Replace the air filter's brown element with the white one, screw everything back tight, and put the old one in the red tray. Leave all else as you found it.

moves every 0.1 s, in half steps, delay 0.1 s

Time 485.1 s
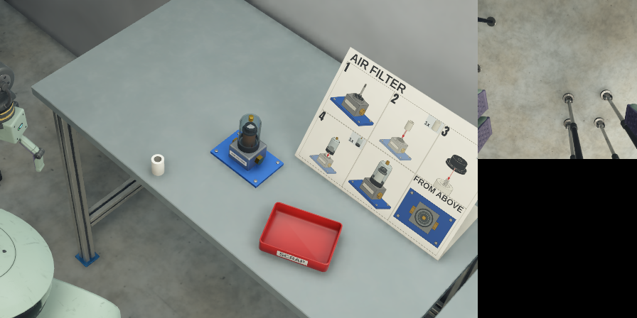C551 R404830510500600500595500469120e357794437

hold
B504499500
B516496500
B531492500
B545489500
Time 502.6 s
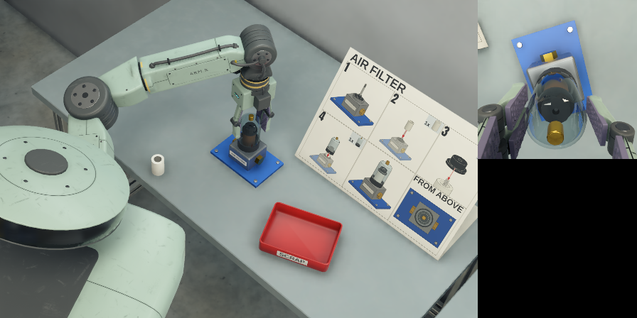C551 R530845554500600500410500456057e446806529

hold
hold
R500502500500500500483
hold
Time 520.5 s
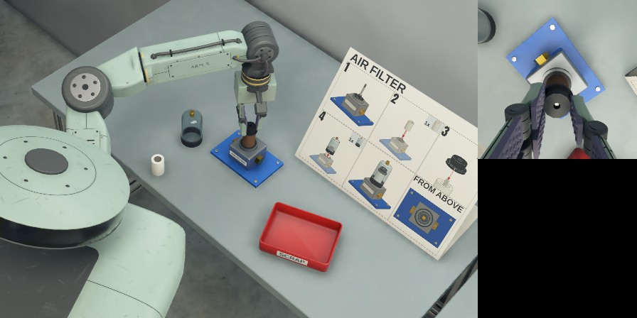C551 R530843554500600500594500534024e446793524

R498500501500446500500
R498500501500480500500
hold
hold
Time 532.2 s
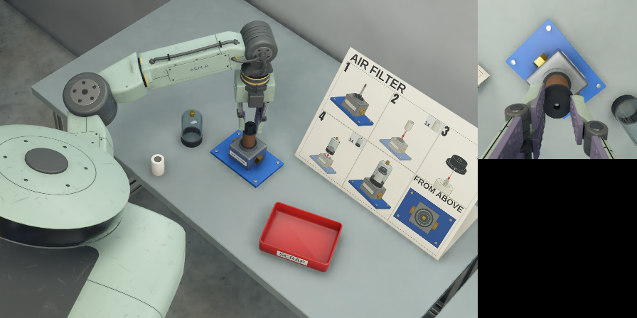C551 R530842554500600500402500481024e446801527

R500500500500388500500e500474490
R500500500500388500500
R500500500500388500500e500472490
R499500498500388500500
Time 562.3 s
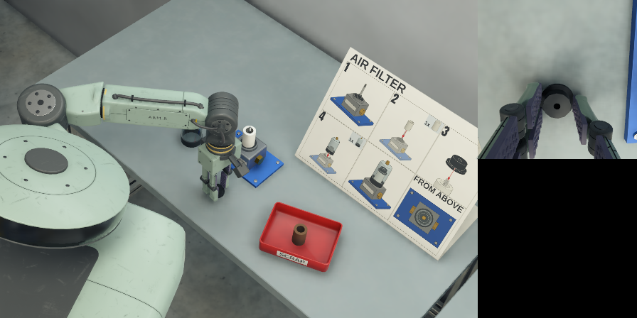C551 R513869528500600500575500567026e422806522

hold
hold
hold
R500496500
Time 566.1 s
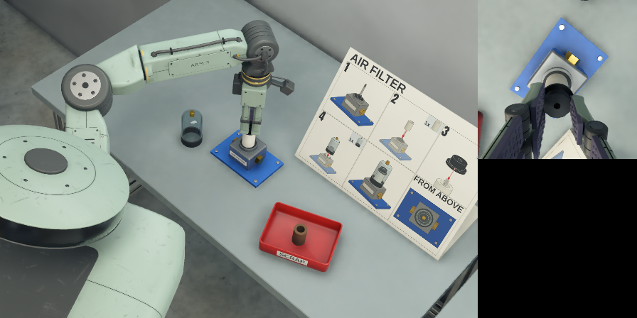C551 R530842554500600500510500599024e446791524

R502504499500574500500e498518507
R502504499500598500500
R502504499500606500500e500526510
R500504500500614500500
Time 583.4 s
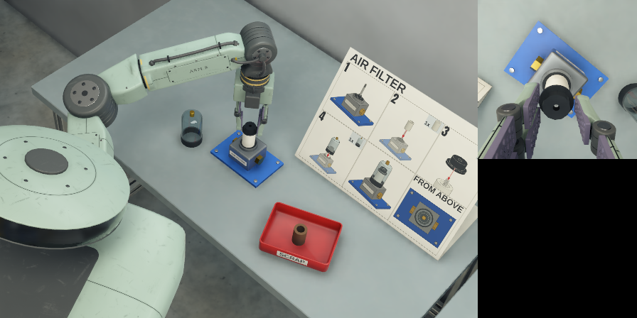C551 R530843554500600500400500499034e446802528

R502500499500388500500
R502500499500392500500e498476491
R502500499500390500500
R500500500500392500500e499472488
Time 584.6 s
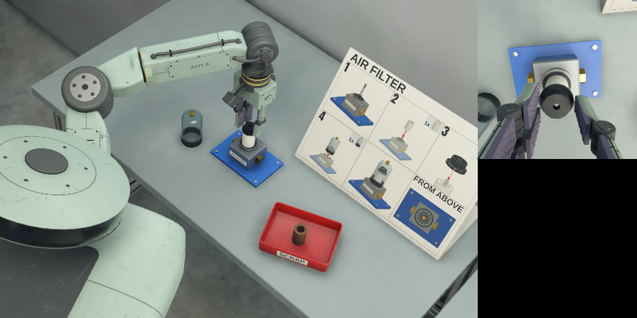C551 R530843554500600500581500441034e445794525

R501502502500392500500e498504501
R500500503500390500500
R500498500500390500500
R500500500500394500500e500506503
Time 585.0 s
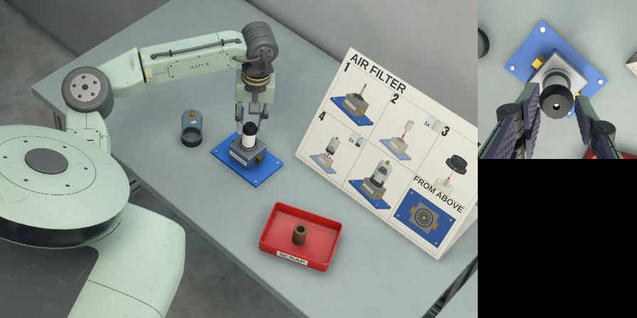C551 R530843554500600500600500507034e446794525

R500500500500406500500
R500502500500424500500
R498500501500456500500
hold
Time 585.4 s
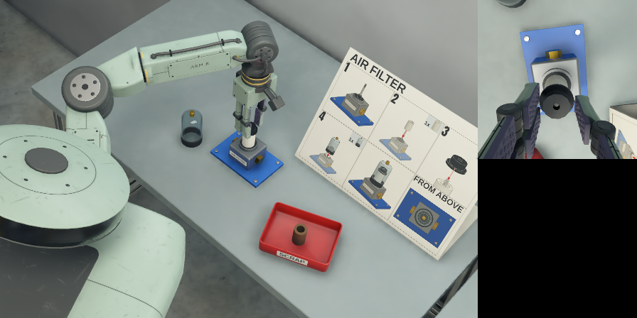C551 R530843554500600500570500571034e445794525

R500500500500498500500
hold
hold
R500500500500500500482
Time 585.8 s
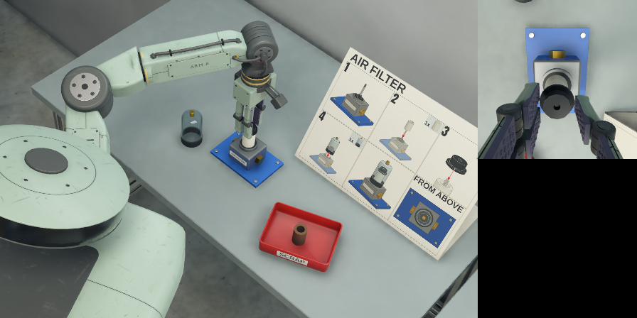C551 R530843554500600500568500573034e445794524

hold
hold
hold
hold
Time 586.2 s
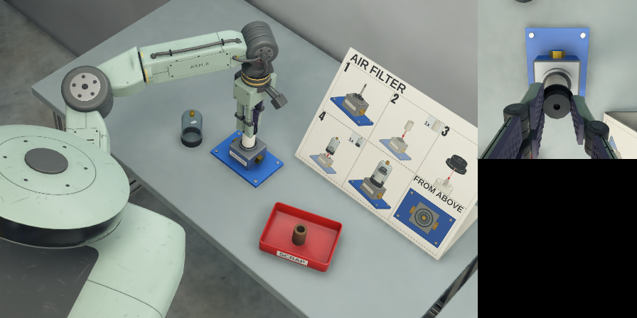C551 R530843554500600500568500573025e445794524

hold
R500500500500506500500
R500500500500532500500
R500500500500564500500
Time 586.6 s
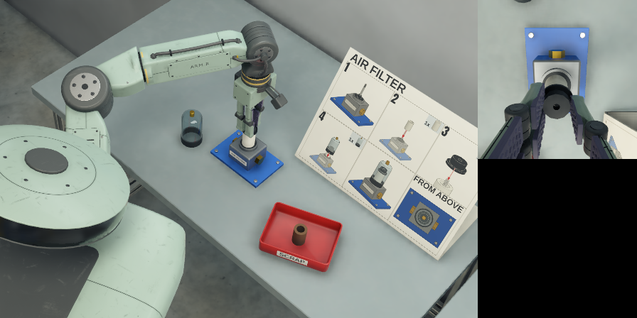C551 R530843554500600500569500572024e445794525

R500500500500588500500
R499500498500602500500e501522507
R499500498500608500500
R499500498500608500500e503520508
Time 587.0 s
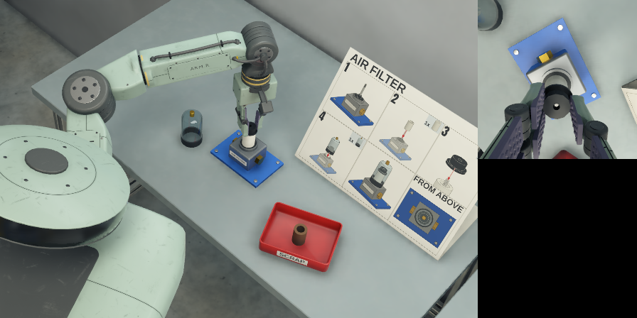C551 R530843554500600500599500513024e446800527

R500498500500608500500
R500500500500606500500e502516506
R500498500500606500500
R499498498500606500500e502510503
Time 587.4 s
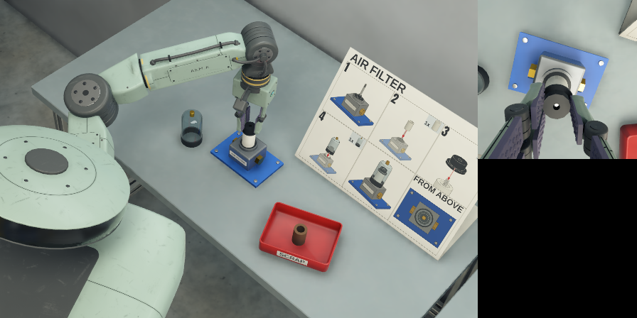C551 R530843554500600500585500447024e446803528

R499498498500606500500e498492497
R499498498500608500500e499494498
R500498500500608500500
R500498500500606500500e502510503
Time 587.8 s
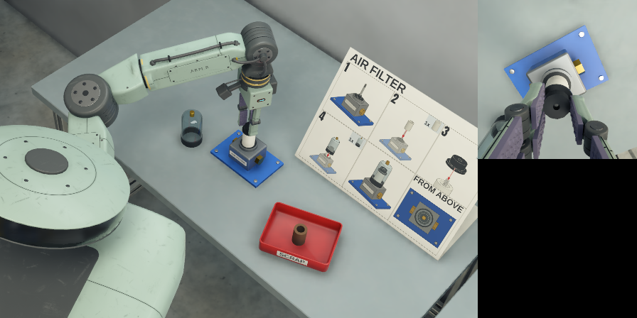C551 R530843554500600500514500401024e446805528

R500498500500608500500e499486496
R500498500500608500500e496486495
R500498500500608500500
R500498500500608500500e500502500
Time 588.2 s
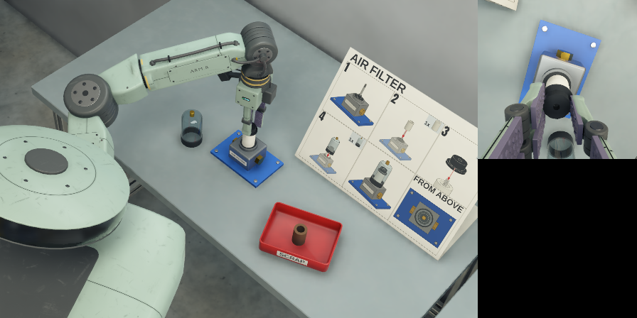C551 R530843554500600500449500414024e446803528

R500498500500608500500e498490497
R500498500500606500500e500498500
R500498500500606500500e502510503
R500498500500606500500e502494499
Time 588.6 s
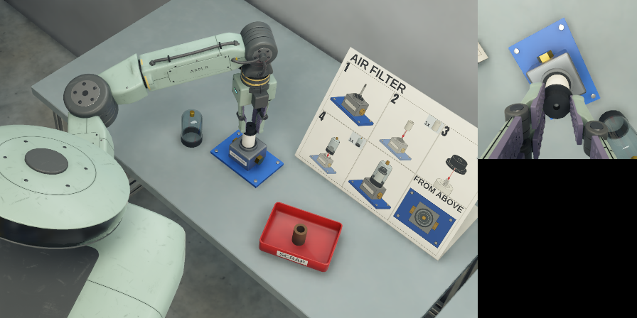C551 R530843554500600500403500475024e446804528

R500498500500594500500e500488497
R500498500500580500500
R500498500500566500500e501506502
R500498500500552500500
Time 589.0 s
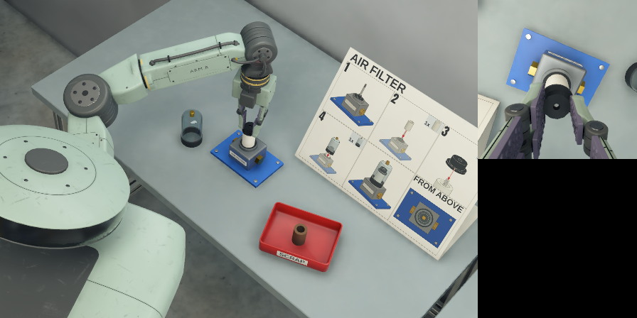C551 R530843554500600500409500542024e446804528

R500498500500540500500
R500498500500532500500
R500498500500520500500
hold
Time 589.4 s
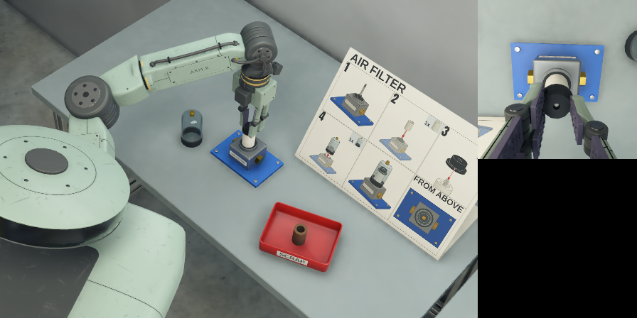C551 R530843554500600500426500568024e446805529

hold
hold
R499500498500500500490
R499500498500510500500
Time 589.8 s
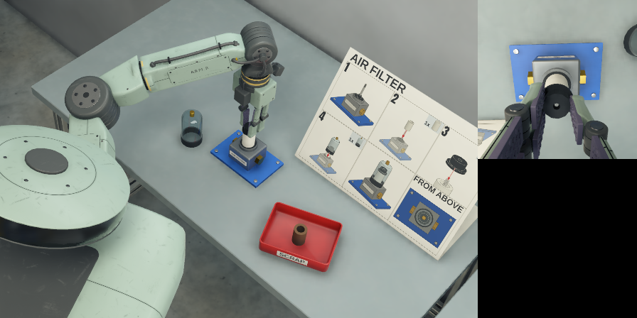C551 R530843554500600500429500570024e446806529

R499500498500530500500e500500500
R500500500500534500500
R499500498498520501500
hold
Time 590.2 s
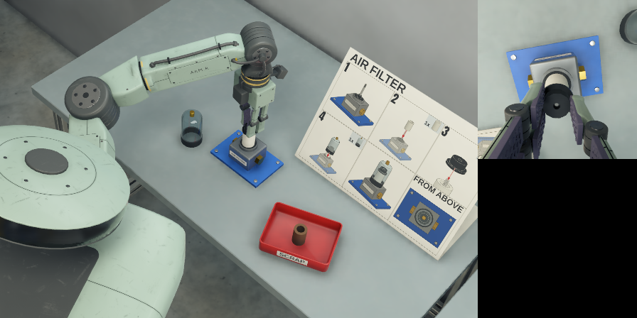C551 R530843554500600500441500581024e446806529

hold
R500500500500500500500
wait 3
R500500500500500500540
R499500498500500500540
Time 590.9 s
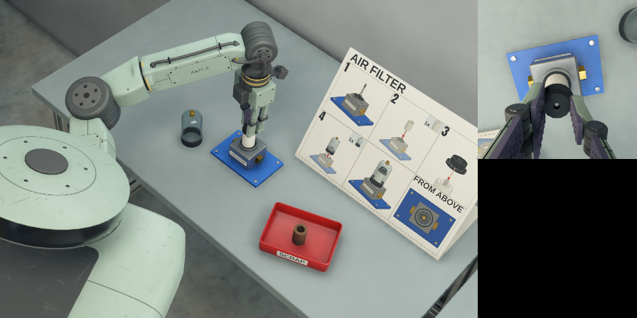C551 R530843554500600500442500581025e447806529

R499500498500502500540
R500498500500502500540
R500498500500500500535
R500500500
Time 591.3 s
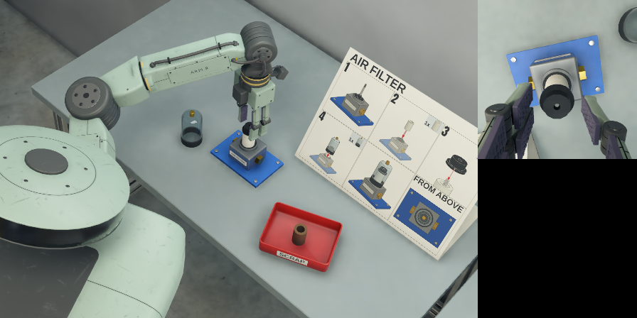C551 R530843554500600500443500582052e446806529

hold
hold
hold
hold
R500498500500498500500
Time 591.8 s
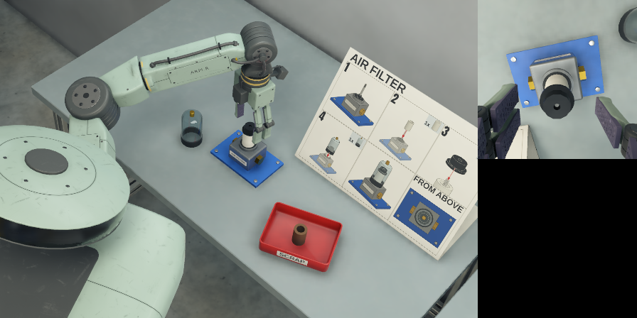C551 R530843554500600500442500582074e446806529

R500492500500468500500
R498484501500428500500e501478494
R490478503500402500500e493470491
R479478509500394500500e483470488
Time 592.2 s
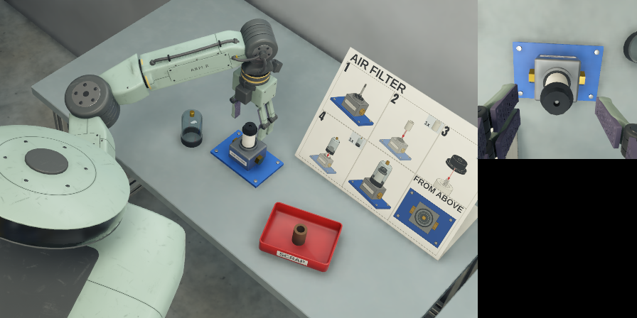C551 R530840554500600500418500558074e446804528

R464484515500390500500e472474486
R452492520500388500500e461476485
R442498523500388500500e451478482
R437500526500390500500e452480481
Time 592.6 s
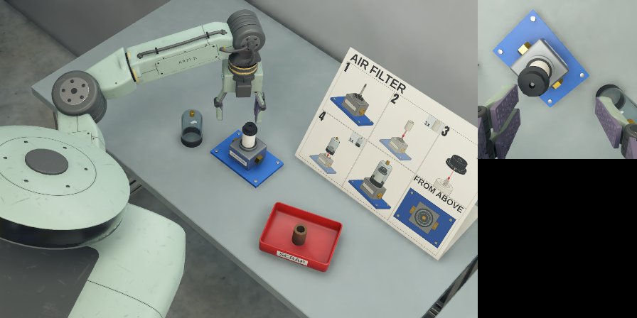C551 R521838557500600500402500481074e441798525

R434502529500388500500e451482480
R434502529500388500500e456480479
R437502523500388500500e459476476
R442502523500388500500e464478477
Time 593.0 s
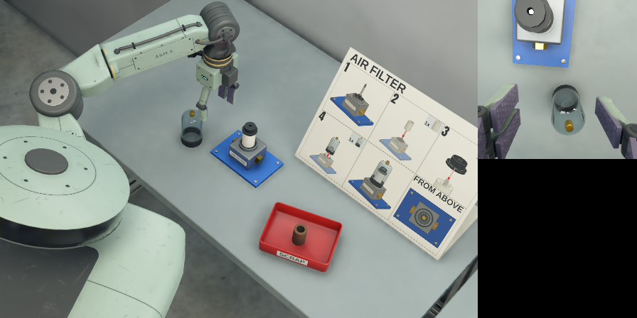C551 R506838564500600500455500411074e429793520

R450504521500388500500e469502489
R462504517500392500500e478506494
R473506511500394500500e484504495
R481506508500398500500e489508499
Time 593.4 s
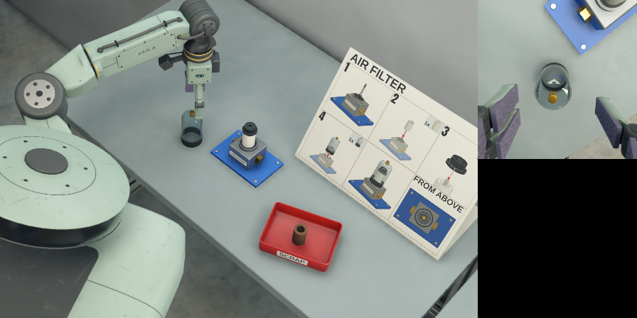C551 R498839567500600500524500403074e424793518

R491506505500432500500
R497502502500472500500
hold
hold
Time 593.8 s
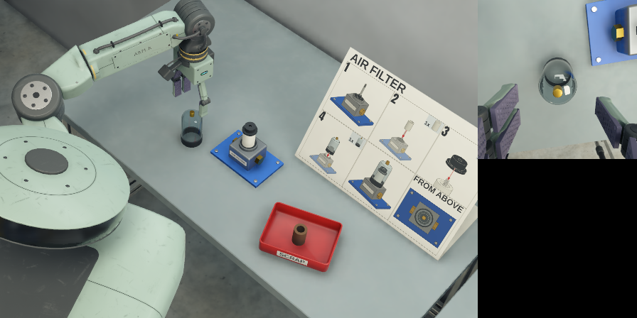C551 R496840568500600500560500420074e422794518

hold
hold
R500516500500486500492
R500534500500466500500
R500554500500446500500
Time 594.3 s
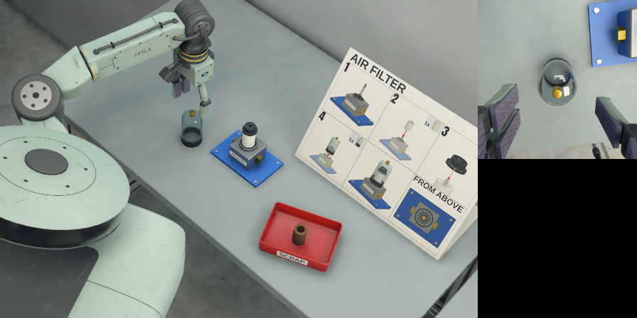C551 R496842568500600500566500425073e422794518

R500566500500430500500
R500566500499422498500e489534509
R500556500499422498500e491530507
R500540500500436500500
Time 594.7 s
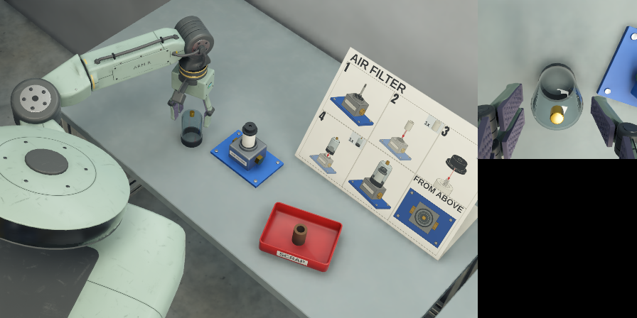C551 R496856568500600499596500473066e420800519

R500524500500456500500
R502512499500478500500
R500504500
hold
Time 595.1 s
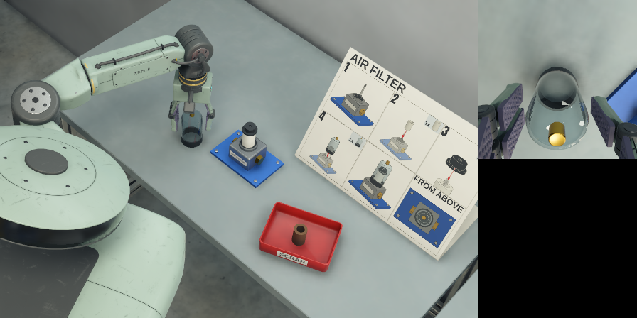C551 R496859568500600500600500493066e420801519

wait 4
R500498500
hold
hold
hold
R500500500500500500474
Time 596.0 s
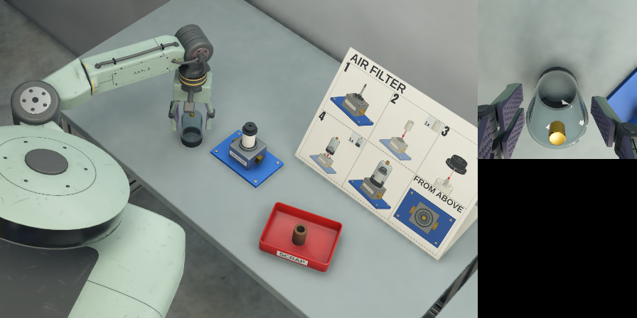C551 R496859568500600500600500493066e420801519

hold
hold
hold
hold
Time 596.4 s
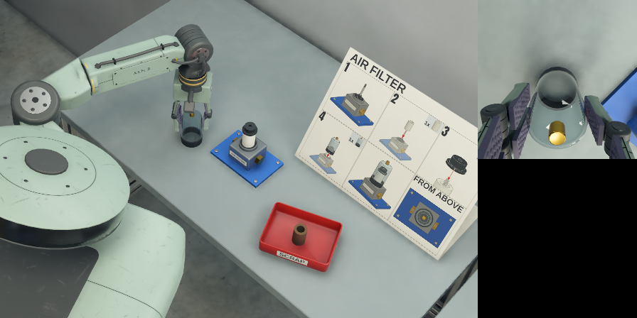C551 R496859568500600500600500493050e420801519

hold
hold
hold
R500492500500494500500
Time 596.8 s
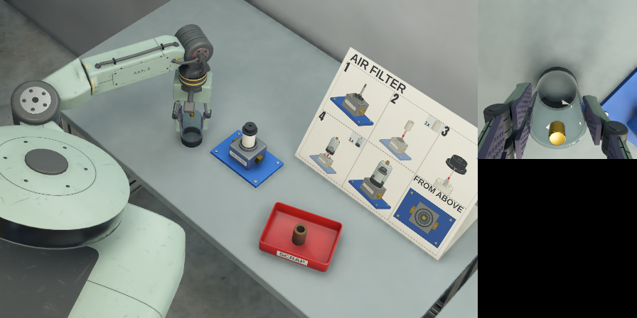C551 R496859568500600500600500493049e420801519

R500474500500482500500
R504448499500466500500e508482497
R509422495500452500500e513478497
R519410492500438500500
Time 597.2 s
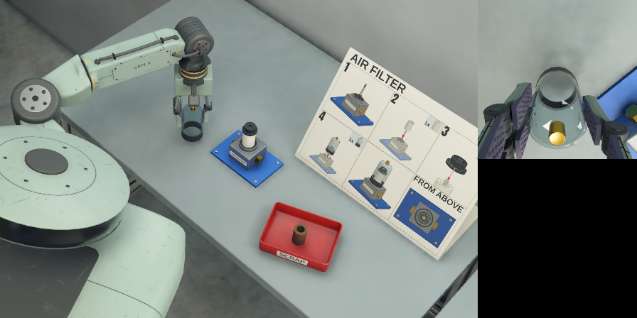C551 R497852567500600500599500510049e420799519

R533406487500428500500e532460495
R547414482501422502500e545466503
R562426475501420502500e554468504
R575442470500420500500e563478509
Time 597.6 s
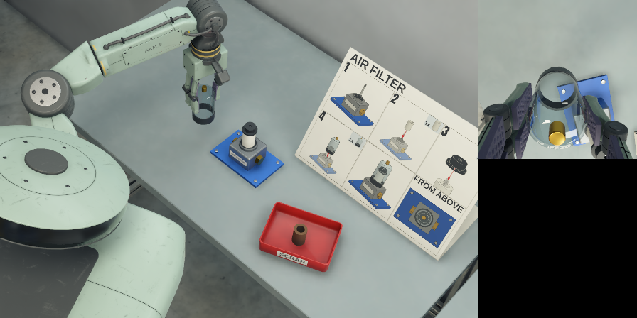C551 R504833564500600500581500559049e427791519

R587458463500418500500e567480509
R589476464500422500500e566484507
R578490467500432500500e559498510
R563502474500444497500e544506511
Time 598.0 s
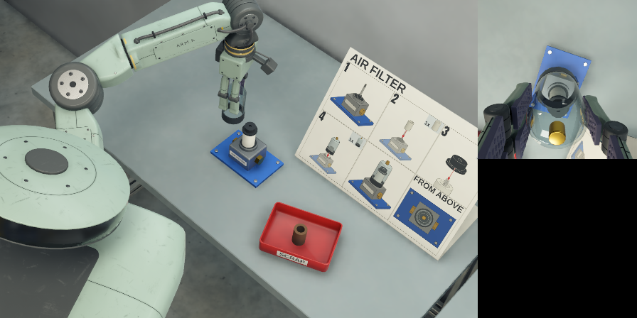C551 R524825556499600500530500595049e444787521

R541512484500460497500
R519512492500476500500
R508506497500488500500
hold
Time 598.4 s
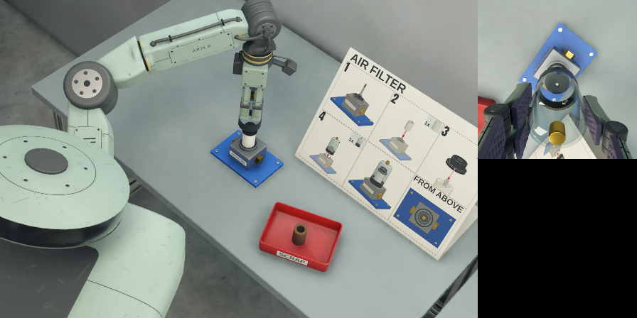C551 R530827554500600500510500600049e448787522

hold
R500518500
R502538499
R500558500
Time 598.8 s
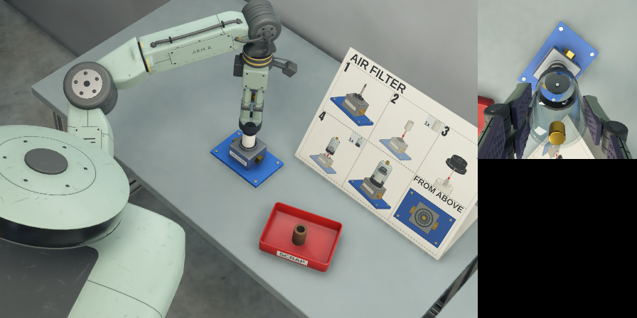C551 R530829554500600500509500600049e448788522

R500560500
R500552500e489518506
R500538500
R500520500
